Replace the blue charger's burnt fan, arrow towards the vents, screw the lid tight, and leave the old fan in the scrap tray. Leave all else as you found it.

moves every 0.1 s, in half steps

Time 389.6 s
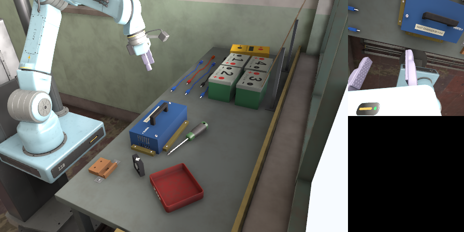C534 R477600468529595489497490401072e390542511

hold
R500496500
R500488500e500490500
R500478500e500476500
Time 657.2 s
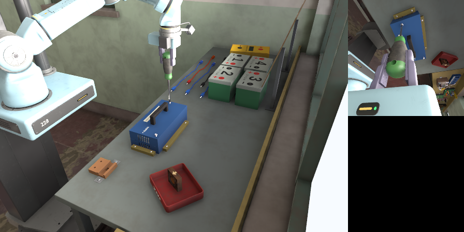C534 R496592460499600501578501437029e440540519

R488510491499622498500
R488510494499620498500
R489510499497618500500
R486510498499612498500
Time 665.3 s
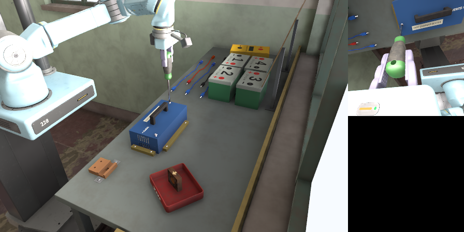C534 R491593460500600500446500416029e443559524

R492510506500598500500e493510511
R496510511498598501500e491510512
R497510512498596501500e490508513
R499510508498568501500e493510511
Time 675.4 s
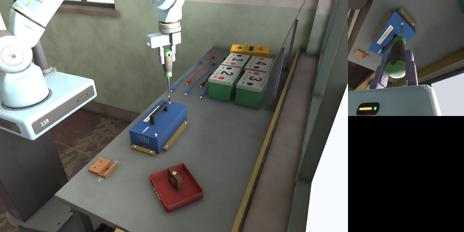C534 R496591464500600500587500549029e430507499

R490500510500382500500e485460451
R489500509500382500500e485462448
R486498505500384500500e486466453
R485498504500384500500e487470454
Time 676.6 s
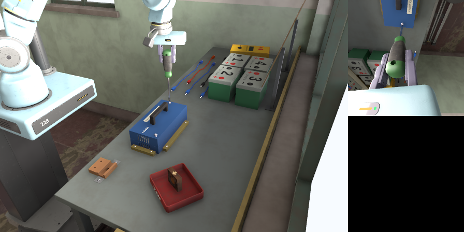C534 R490591463500600500401500517029e424493480

R498500491500430500500e499498496
R500500497500470500500
hold
hold
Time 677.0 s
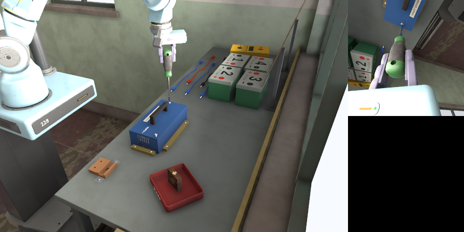C534 R490590462500600500401500486029e424493480

R498502501500500500500
R498514501e506508511
R501524502500506500500e513516523
R502520506500546500500
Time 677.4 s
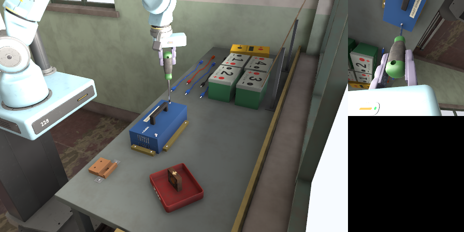C534 R490593463500600500400500492029e426495482

R500510510500588500500
R504510515498606501500
R507510512500610503500
R511510511500612503500
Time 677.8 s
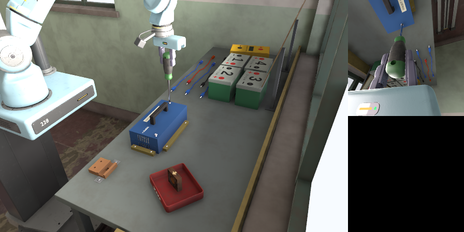C534 R490593465500600500418500557029e426500493

R511510511498612501500e513542553
R512510509498610501500
R512510506500612500500
R516510501501614502500
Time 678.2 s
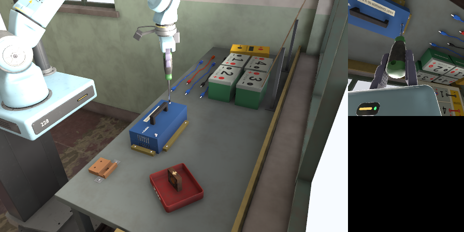C534 R493593466500600500498500600029e429509505

R514510499501604502500
R508510501500564500500
R504510502500524500500
hold
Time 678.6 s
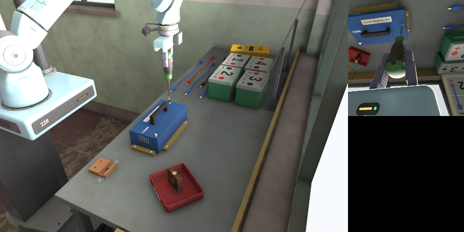C534 R495593466499600499536501593029e431516511

hold
R503510498502548499500
R508510494502594499500
R509510493500610500500
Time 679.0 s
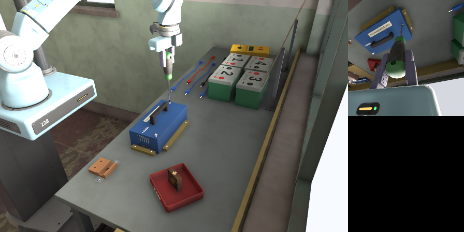C534 R496593465500600500573500568029e433521513

R508510491500612500500
R503510488502612499500
R500510487502610499500
R500510487500612500500
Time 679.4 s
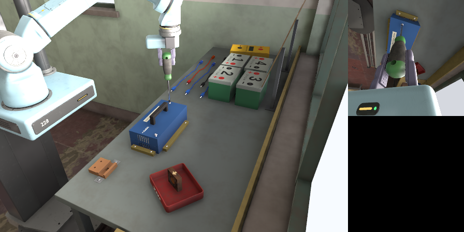C534 R497593462500600500600500492029e437533518

R496510488500612500500
R494510489500612500500
R493510491500604500500
R495510496500566500500
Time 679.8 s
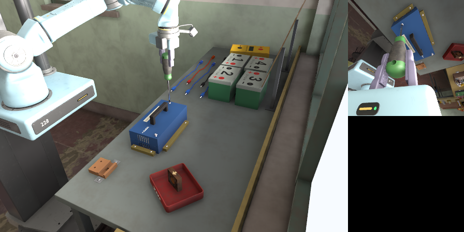C534 R495593460500600501570500429029e441546521

hold
R500510500
hold
R500510500500510500500
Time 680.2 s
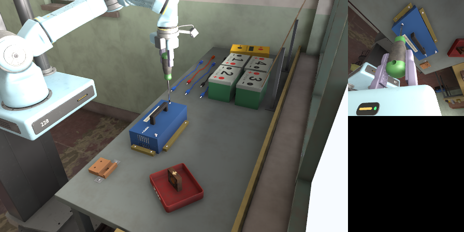C534 R495593460501600501562500422029e441547521

R496510498500548500500
R490510497500588500500
R488510497500606500500
R487510500500606500500
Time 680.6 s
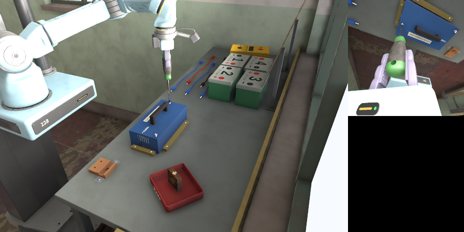C534 R493593459501600500504500400029e443555522

R487510503500604500500e503544508
R488510504500600500500e496524511
R492510509498598501500e493510511
R495510509500596503500e490506513
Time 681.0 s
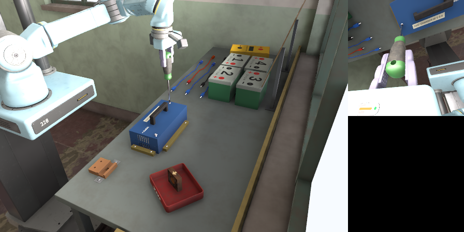C534 R491593460501600499435500424029e442560524

R493510511500598500500e493506508
R494510512500598500500e493506508
R496510511500590500500e495504506
R499510506501556502500e498506504
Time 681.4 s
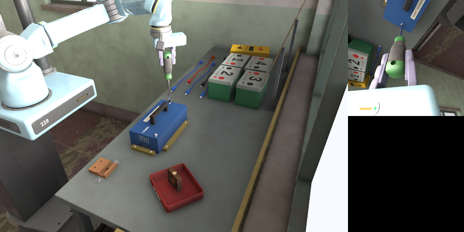C534 R490593462501600499403501476029e440560526

R501510502501522502500e502504499
Re502504499
hold
R500506500
R500496500
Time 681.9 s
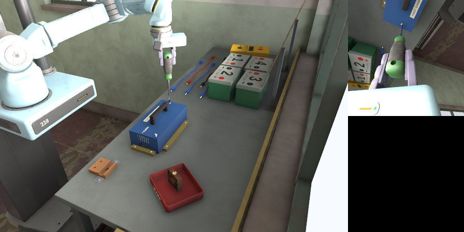C534 R490593463501600499401500484029e440559526

R498484501500494500500
R499482496500458500500
R503492490500418500500
R506500488500398500500
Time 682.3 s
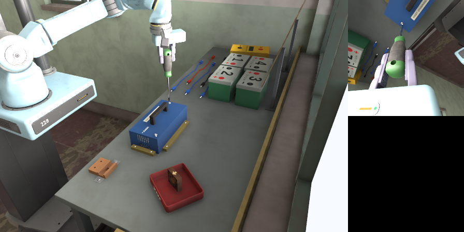C534 R490591462500600499411500454029e439552525

R507500489500396500500
R509498488502394499500
R512498493500396500500
R512500496500398500500
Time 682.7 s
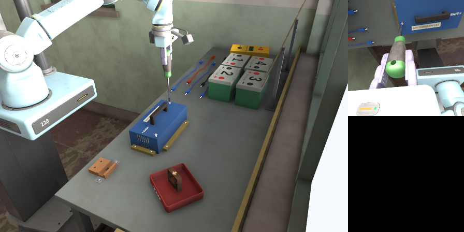C534 R491591459501600500462500408029e437539521

R513500497500396500500
R512500499500394500500
R512498503500394500500
R513498507500396500500
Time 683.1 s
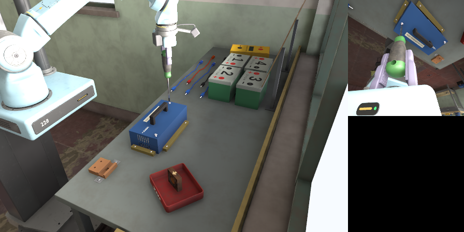C534 R495591459501600500548500412029e435526515

R511500507500396500500
R507500509500396500500e489446460
R506500511500396500500
R504498512500396500500
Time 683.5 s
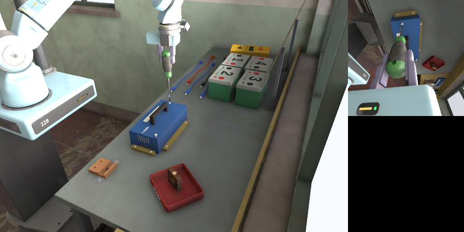C534 R496591461501600500596500474029e433515507

R501500512500404500500
R499498508500442500500
R498498501500478500500
hold
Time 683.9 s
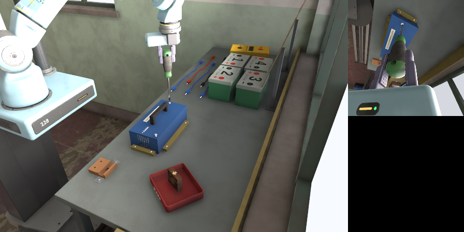C534 R497591463500600500598499520029e431510503

hold
R502514499501502502500
R502526499501510502500
R501522494500546500500e512526516
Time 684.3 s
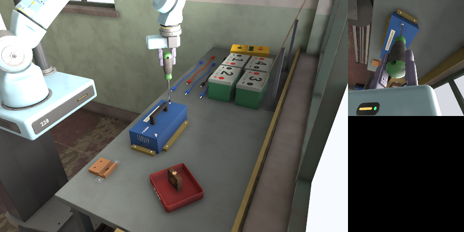C534 R497593463500600501598500519029e433512503

R499510488500588500500e512536529
R497510490498608501500e515550539
R494510489498614501500e513556543
R491510492497614500500e512558541
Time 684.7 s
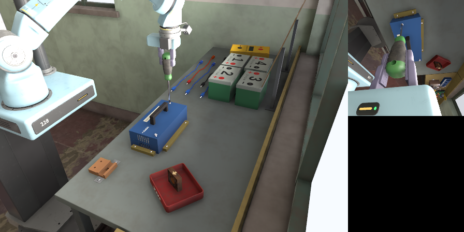C534 R496593460500600501585500448029e435520510

R491510492498614501500
R489510493498616501500
R486510498497616500500
R484510499497616500500
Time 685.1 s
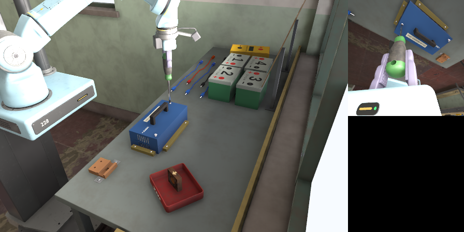C534 R494593459501600500520500402029e437532517

R485510504498610501500
R492510503500574503500
R498510501
hold
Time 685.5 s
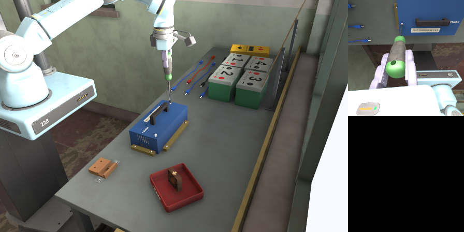C534 R492593459501600500472500404029e438540521

hold
R497508500500498500500
R499506498500488500500
R501504502498488501500
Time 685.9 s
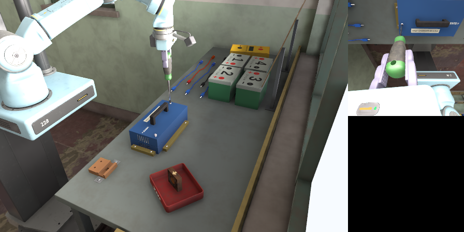C534 R492593459502600500476501403029e438539521

R502504499500494503500
hold
hold
R500492500
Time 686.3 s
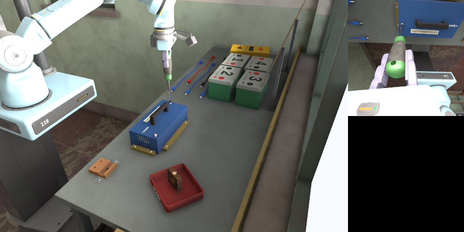C534 R492593459501600501478501402029e438538520

R500478500498496501500
R502468499500480500500
R504464499500458500500
R509458495500428500500
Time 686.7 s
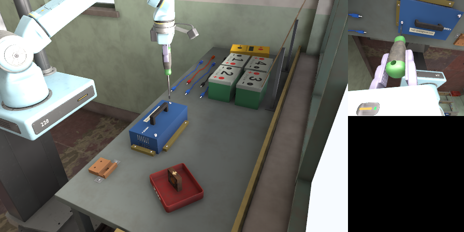C534 R493587459500600500495500400029e436532518

R509456493500402500500
R504468476502392499500e482412441
R502484463502390499500e488422433
R501492456500388500500e493434429
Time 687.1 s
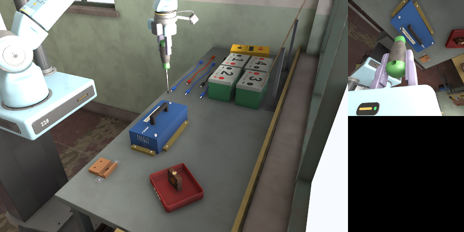C534 R494581454501600501566500425029e433515506

R497498454500388500500e493442429
R494500456500392500500e492448431
R491500456500390500500e488452429
R490498457500388500500e486456430
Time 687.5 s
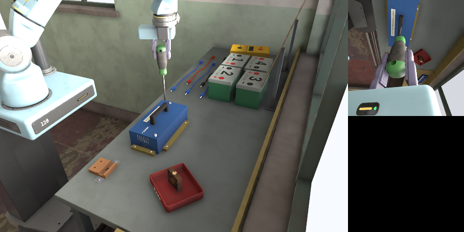C534 R493580445500600501599500489029e431503491

R485498458500390500500e484460431
R482500458500390500500e484464434
R481500456500390500500e482468435
R478500456500394500500e479472438
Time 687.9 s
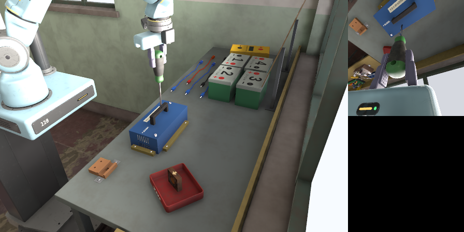C534 R490580435499600501566500575029e428495475

R477498454500396500500e479476440
R473498452499394498500e479478440
R476500450500394500500e480480442
R477504454500400500500e485486448
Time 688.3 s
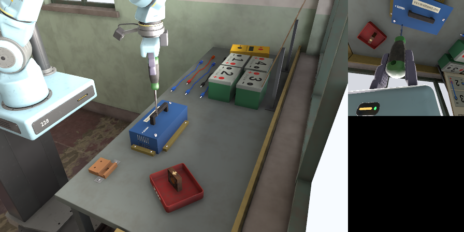C534 R484580424499600500491500600029e424490462

R481508459500408500500e493494468
R483514468500412500500e499500483
R486530478500410500500e508506491
R489538486502414499500e515510496
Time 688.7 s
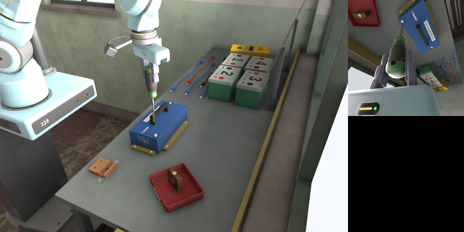C534 R481584417499600500430500571029e424490457

R493536491502428499500e517512502
R498526494500446500500e515510506
R499514498500472500500e509506505
R497504502499492498500
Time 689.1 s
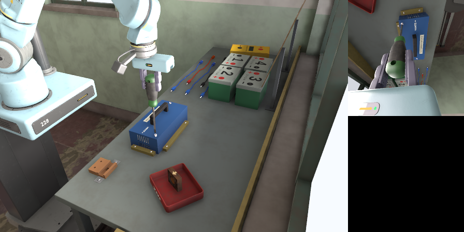C534 R480590415499600500407500537029e428492457

hold
R500498500500500500500
hold
hold
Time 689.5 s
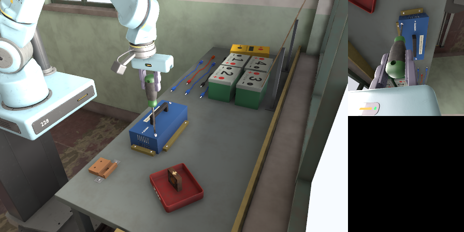C534 R480590415500600500407500537029e427492457

R503502500
R503506500e508506507
R503514500e513510510
R500518500e515512509
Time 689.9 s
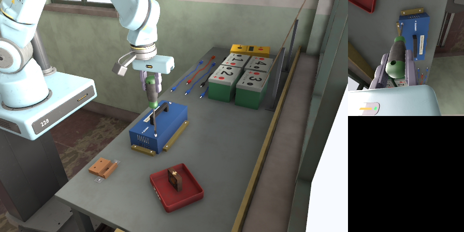C534 R480592416500600500407500537029e429493459

R499512498
R500510500500506500500
R502510506498538501500e526522540
R505510509498568501500e542540574
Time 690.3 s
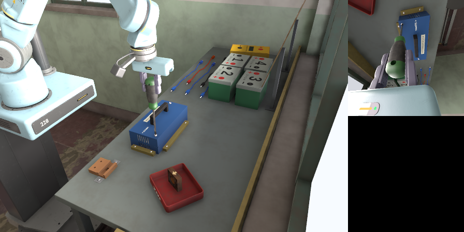C534 R480592416501600500412500548029e431495462

R505510506498552501500e534536557
hold
hold
hold
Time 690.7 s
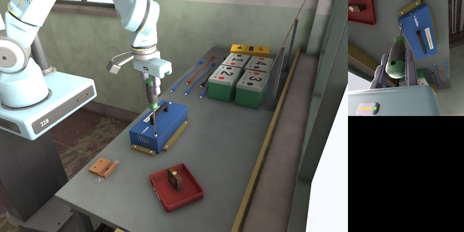C534 R480592416500600500425500566029e434499469

R508508504500548503500
R512508509500594503500
R512508509498610501500
R511508504500614500500
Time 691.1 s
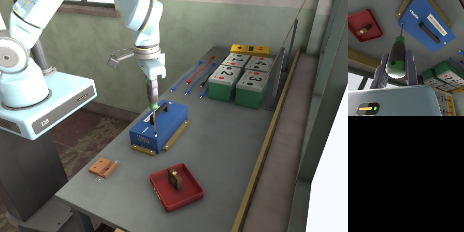C534 R482592418500600499471501596029e439505477

R516508501501612502500
R514508499501614502500
R510510497500612500500
R512510493501612502500
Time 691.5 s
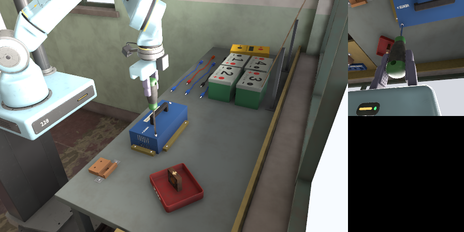C534 R485592417500600500553500585029e446517485

R512510493501612502500
R510510490501614502500
R506510488502614499500
R503510488502614499500
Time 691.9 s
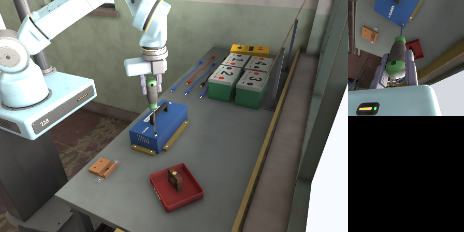C534 R487592415499600500596501528029e454531489

R499510488500614497500
R496510488500614497500
R496510488502614499500
R494510489502614499500
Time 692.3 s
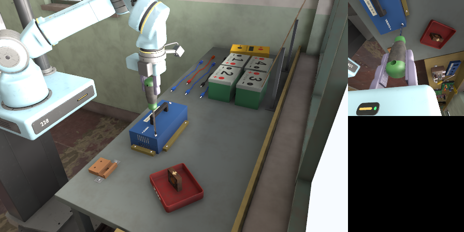C534 R486592412500600500584501445029e459544489

R491510495499612498500e520572500
R489510496499612498500e518576501
R490510497499608498500
R490510500499604498500e508552504
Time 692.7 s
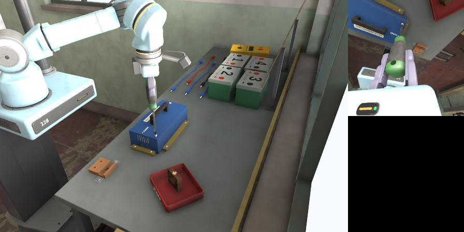C534 R483592411499600501505501400029e463557488

R487510503498600497500e502530509
R488510504498598497500e498518514
R493510508497600500500e499514511
R496510508498598501500e499512508
